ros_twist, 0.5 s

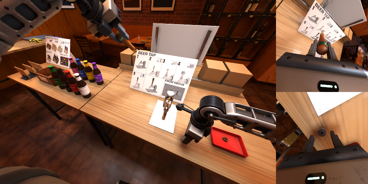R 358 -158 56, 0 0 -100, 92 -38 0, 54. L 532 193 405, 65 -36 -67, 0 -88 48, 30. Base. Camera 121 21 495, 72 19 -67, 25 -97 0

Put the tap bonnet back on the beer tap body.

right_twist: {linear: {x: 0.000, y: 0.000, z: -0.068}, angular: {x: 0.00, y: 0.00, z: 0.00}}
right_gripper: {position: 0.054}
left_twist: {linear: {x: 0.000, y: 0.000, z: 0.000}, angular: {x: 0.00, y: 0.00, z: 0.00}}
left_gripper: {position: 0.000}
cmd_vel: {linear: {x: 0.000, y: 0.000}, angular: {z: 0.000}}
